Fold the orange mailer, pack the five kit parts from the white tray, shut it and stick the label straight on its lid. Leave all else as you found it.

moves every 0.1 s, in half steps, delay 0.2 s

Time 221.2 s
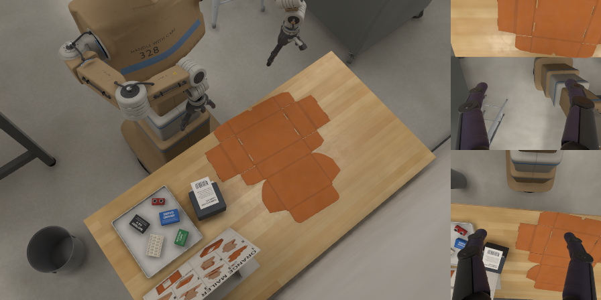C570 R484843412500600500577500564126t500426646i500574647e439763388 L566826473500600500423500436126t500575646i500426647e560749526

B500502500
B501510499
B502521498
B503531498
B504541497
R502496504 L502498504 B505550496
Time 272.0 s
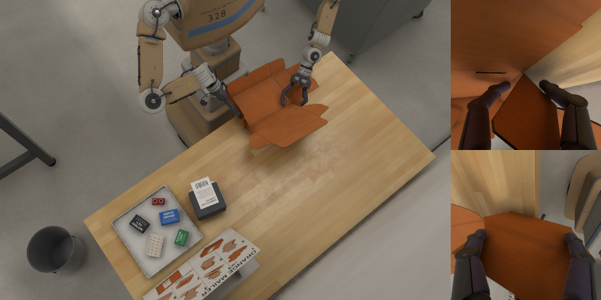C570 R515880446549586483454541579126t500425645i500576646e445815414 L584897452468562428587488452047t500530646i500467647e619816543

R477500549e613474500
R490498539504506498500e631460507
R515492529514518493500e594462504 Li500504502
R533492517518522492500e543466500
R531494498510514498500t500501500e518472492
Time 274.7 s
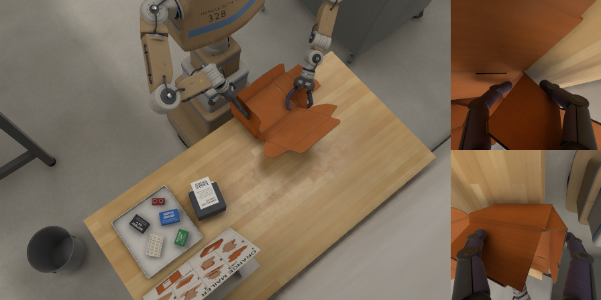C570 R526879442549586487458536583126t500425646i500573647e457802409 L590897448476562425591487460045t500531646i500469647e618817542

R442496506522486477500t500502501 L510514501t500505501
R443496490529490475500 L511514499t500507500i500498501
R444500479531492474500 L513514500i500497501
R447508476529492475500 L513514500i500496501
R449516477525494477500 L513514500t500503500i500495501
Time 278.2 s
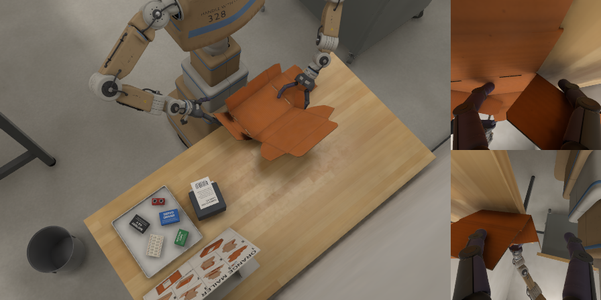C570 R502882439572567521456521587126t500425646i500574647e407800420 L583897455450562440572491431101t500559647i500441645e619813539

R533486520483504514500t500500499e542508478 L499524507t500471497i500552492
R530490518484504513500 L503524503493498486500t500484498i500543494
R530492518484504513500 L500522506494500489500t500492499i500528492
R528494519481504513500 L494512510t500501500i500499501
R528498519480502514500 L494508513497500495500t500499500i500486506
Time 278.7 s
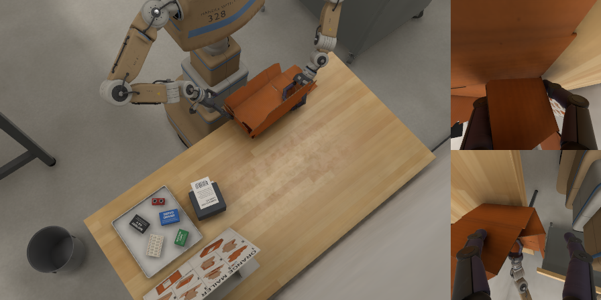C570 R510879443563577507456528585126t500425646i500574647e419803415 L582899455452563439571487430024t500532646i500491639e618815539

R529500515483502514500 L494506513498502496500t500512500i500464509
R529500506485502511500 L492506512t500500499i500472509
R526498494489502506500 L490508512500502497500t500512499i500456507
R524498484493500505500t500500501 L488512514t500498499i500463506
R523500483496500505500 L487512515501502498500t500506500i500451504
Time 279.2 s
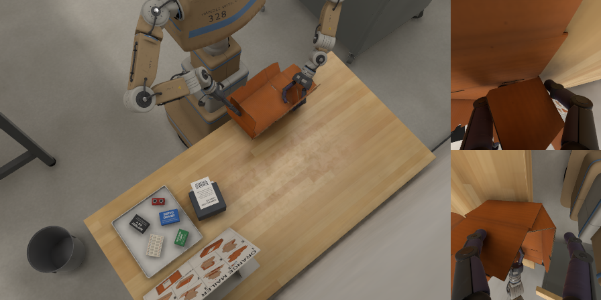C570 R519879444555583493455537581126t500425645i500574647e438805410 L582899456453562437569482430041t500541646i500483641e619814541

R523502483t500501501 L487516515t500499500i500454503
R524500478497500503500e536484492 L487518518503504500500i500451501e494504492
R522500477496500505500e535484493 L486520520i500451500
R522500477496498505500 L488520516503502497500i500451499
R521498481496500505500i500497501 Li500453498
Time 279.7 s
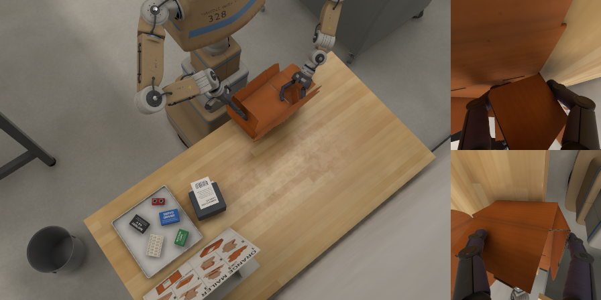C570 R524879438553584490454538580126t500426646i500576646e446802409 L581898457452561437569482430054t500541646i500471643e619813540

R513498488 Li500453497
Ri500494503 Li500454496
Ri500493503 Li500454496
Ri500492503
Ri500492503
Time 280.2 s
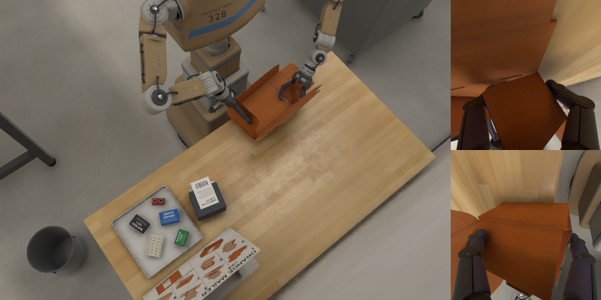C570 R527879435551585489454538580126t500426646i500578645e450801408 L581897456452561437569482430059t500541646i500466644e620813541

Ri500492503
Ri500492503 Li500456496
R502498501500498500500t500500499 Lt500499500i500481502
R501498498500496500500i500492503 Lt500497500i500479502
R500498497500496500500i500492503 Lt500499500i500490503
R500498497500494500500 Lt500491499i500506501
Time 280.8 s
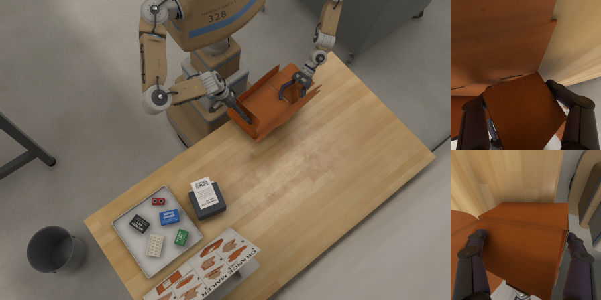C570 R527879435551585490453538580126t500425645i500575646e449801408 L580897457451561438569483429057t500541646i500467644e619813540

R501498496500494500500t500501501i500492503 Lt500482497i500519497
R500498494500494500500 L497520510t500472493i500531490
R498498496500494500500
Lt500478495i500519496
Rt500502501i500496502 Lt500487498i500501504
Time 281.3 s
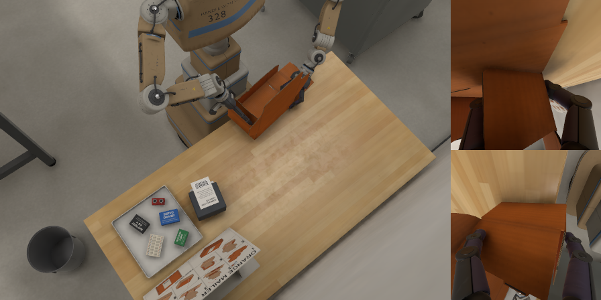C570 R526879434551585493449537578126t500424645i500572648e447800408 L580899458452562438568483429016t500526643i500493637e619814540

Ri500496501 Lt500492500i500489509
Ri500497501 Lt500496500i500491505
Rt500503501 Lt500499499i500501498
Ri500498501 Lt500501499i500502496
Lt500503499i500500497
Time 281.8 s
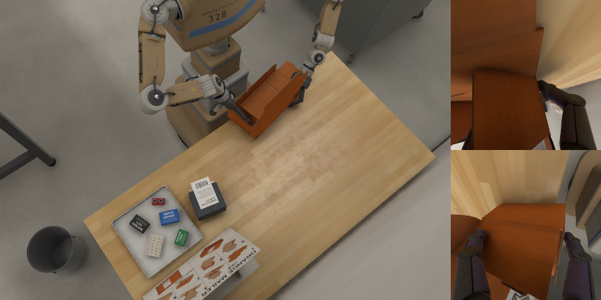C570 R526879434552585493449538577126t500425646i500572648e447800408 L580899458453563438568482429015t500527645i500496639e619814541

Ri500498500 Lt500504499i500494499
R500500503i500499500 Lt500506500i500479506
L499502502t500507501i500471509
Lt500505502i500466510
Rt500502501 Lt500499501i500464509
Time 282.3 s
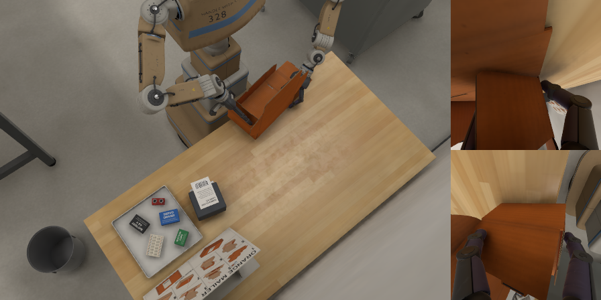C570 R526879434552585493449538577126t500425646i500572647e447800408 L580899458453563438568482429031t500535645i500487639e619814541

Ri500500501 Lt500495501i500463508
Ri500500501 Li500461506
Ri500500501 Li500460505
Ri500499500 Li500459504
Li500458504
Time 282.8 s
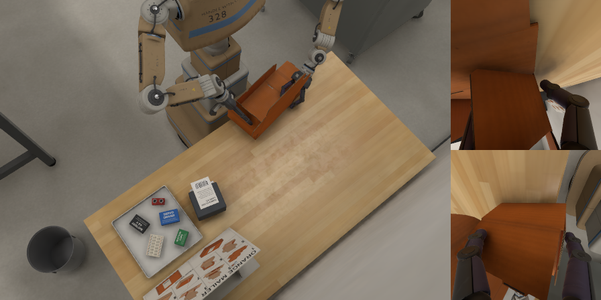C570 R527879434552585493449538577126t500426646i500574647e447800408 L581898457452562438568482429037t500531646i500477643e620813541

Ri500499499 Li500459503
R503500503497498503500 Li500459502
R515504507492492509500
R526510512486488517500 Li500459501
R528514519482488524500t500502501
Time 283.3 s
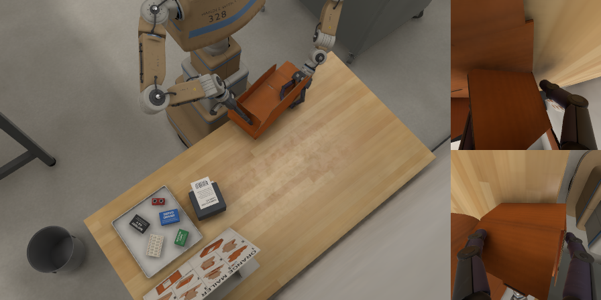C570 R528880435548587491445538574126t500426646i500574646e451800408 L581897457452562438568482429041t500531646i500474645e620813541

R527516521482492530500 Li500460500
R522524514493494536500i500498501 Li500460500
R512530508507494538500 Li500460500
R497538500521496528500i500497502 Li500460500
R490538497525496514500
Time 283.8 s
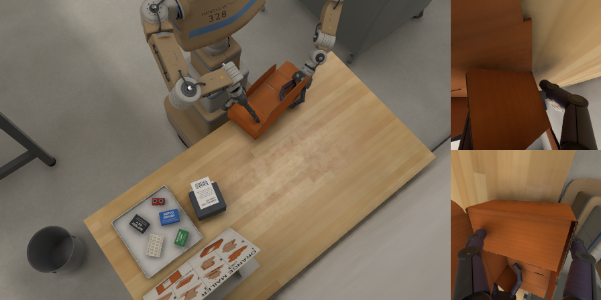C570 R533887438524597490431524568126t500425646i500575646e477798414 L581897457452561437569482429042t500531646i500472645e620813541

R490526497517498504500 Li500460499
R493508496507500501500
R494502498t500504501 Li500459499
hold
Rt500504501
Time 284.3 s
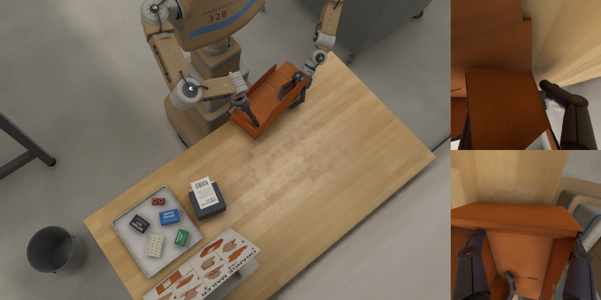C570 R532891438521598500429515569126t500425646i500574647e475801414 L581897457452561437569482430044t500531646i500471645e620813541

R493502499502498501500
R480502499503488503500t500504502 Li500461499
R467502495503474505500
R462502489499460504500
R464502480492452503500i500498500
R472502474486448504500t500503501i500500499e500478494
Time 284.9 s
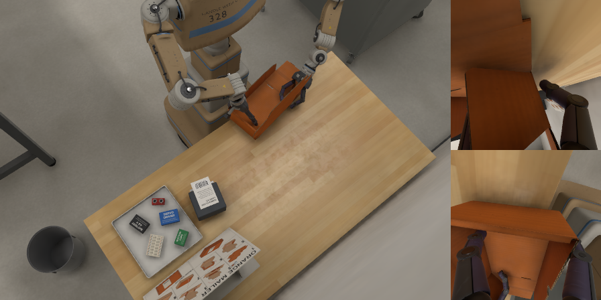C570 R527891437518598504417513555126t500425646i500573647e471799412 L581897457452561437569482430045t500531646i500469645e620813541

R481502470480448504500t500502501i500499500 Li500464500
R486500470476448503500t500508503i500491503
R491500471476450503500t500515504i500481505 Li500465500
R495498478482462503500t500517504i500478505 Li500466500
R500498484486474501500t500508502i500492502
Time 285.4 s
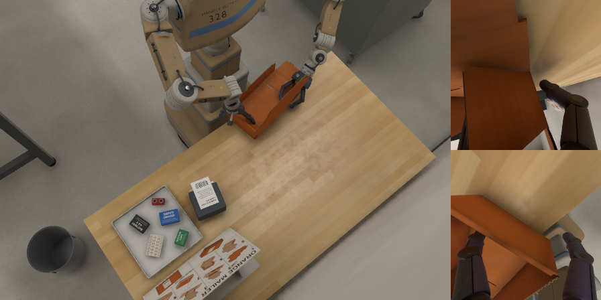C570 R523892430516599494402516506120t500428647i500565649e472794411 L581897457451561437569482430046t500531646i500468645e620813541

R503498487486478501500t500501500i500504499 Li500467501
R505498488487480500500t500500499i500508498
R506496490487480500500i500505498 Li500468501
R506496490487480500500t500503500i500501499
R508498488487480500500t500504500i500498499 Li500468501
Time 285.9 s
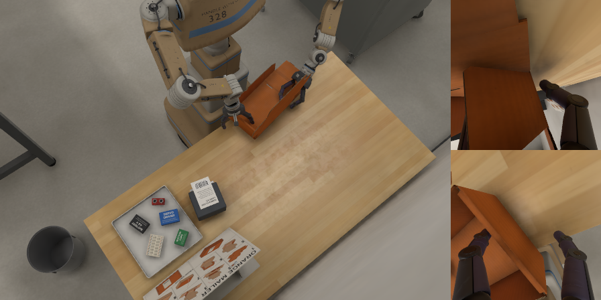C570 R524892426518597487403516484109t500434648i500559651e474793412 L581897457451561437569482429046t500531646i500469646e620813541

R506498490489480498500t500505500i500497499
R506496490489480498500 Li500469501
R506496490487480500500t500505500i500498499
R508498491487480500500t500505500i500497499
R505498494490482499500t500505500 Li500470502
